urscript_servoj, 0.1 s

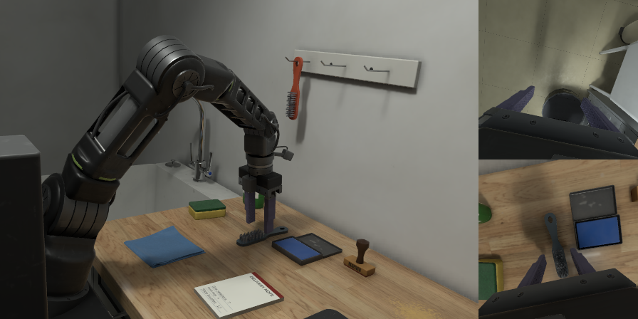R joints -6 -20 -80 104 -30 56 20, 74 -665 47, 1 -12 -99, -100 -7 0, 58. L joints -31 27 -30 78 -7 79 5, 549 198 158, 0 0 -100, 0 -100 0, 110. Torso joints 540. Camera -697 0 492, 77 -58 -27, -58 -81 8
servoj([-0.1024, -0.3478, -1.3882, 1.8100, -0.5242, 0.9701, 0.3517]) # right
rq_move(121) # right
servoj([-0.5405, 0.4709, -0.5290, 1.3646, -0.1206, 1.3849, 0.0814]) # left
rq_move(0) # left
set_torso([0.540])

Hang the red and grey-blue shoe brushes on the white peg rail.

servoj([-0.2404, -0.3438, -1.5290, 1.7811, -0.5138, 0.9908, 0.3435]) # right
